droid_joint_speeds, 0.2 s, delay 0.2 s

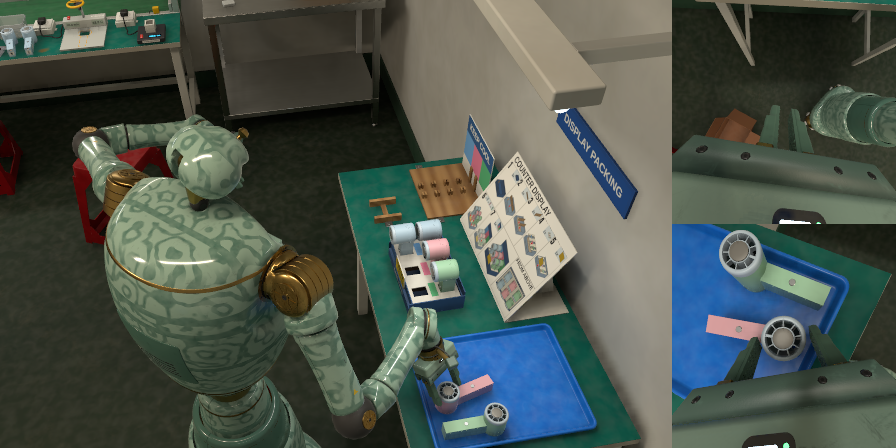R joints -15 30 9 110 46 -123 -37, 256 -501 59, -9 -47 -88, -98 18 0, 68. L joints 66 71 -77 105 -108 67 -49, 454 316 213, 22 -37 -90, -87 -50 0, 14. Torso joints 422. Base. Camera -567 -765 1489, 57 41 -71, 56 -83 -2

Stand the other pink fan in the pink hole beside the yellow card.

[0.00, 0.01, 0.00, -0.01, 0.00, 0.02, -0.01, 0.39, 0.00, 0.00, 0.00, 0.00, 0.00, 0.00, 0.00, 0.88, 0.000, 0.000, 0.000, 0.00]
